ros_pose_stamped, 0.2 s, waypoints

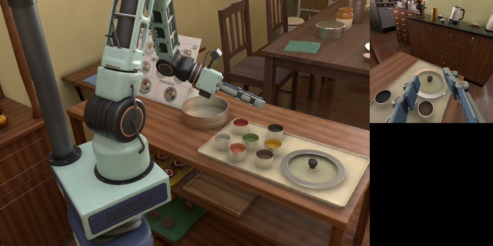R 463 -2 1088, 63 -66 -41, -57 -75 33, 54. Base. Camera -225 -736 1617, 44 74 -51, 84 -54 -6
pose: {position: {x: 0.4630, y: -0.0023, z: 1.0879}, orientation: {x: 0.821, y: -0.182, z: 0.449, w: 0.302}}
gripper: {position: 0.0541}
base: {forward: 0.0000, left: 0.0000, turn_left: 0.000}

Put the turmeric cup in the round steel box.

pose: {position: {x: 0.4861, y: 0.0049, z: 1.0655}, orientation: {x: 0.863, y: -0.175, z: 0.403, w: 0.251}}
gripper: {position: 0.0214}
base: {forward: -0.0001, left: -0.0003, turn_left: 0.000}
